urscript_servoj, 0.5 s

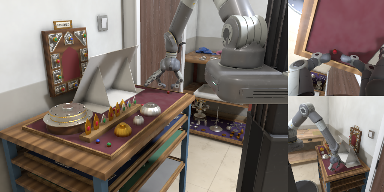R joints 78 46 10 104 -18 34 -66, 266 -503 49, 6 0 -100, 99 -10 6, 26, tips 0 -26 158, 30 125 157, 0 23 160, -30 125 157. Torso joints 863. Base. Camera 380 871 486, 2 -94 -34, -100 -2 0
servoj([1.3534, 0.7975, 0.1798, 1.8175, -0.3067, 0.5984, -1.1446])
rq_move(212)
set_thumb([0.000, -0.026, 0.158])
set_index([0.030, 0.125, 0.157])
set_middle([0.000, 0.023, 0.160])
set_ring([-0.030, 0.125, 0.157])
set_torso([0.863])
set_base([0.000, 0.000, 0.0000])

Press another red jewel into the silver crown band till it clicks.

servoj([1.3306, 0.8246, 0.1590, 1.8113, -0.3099, 0.5706, -1.1189])
rq_move(211)
set_index([0.030, 0.124, 0.158])
set_ring([-0.030, 0.124, 0.158])
set_base([0.000, 0.000, 0.0003])
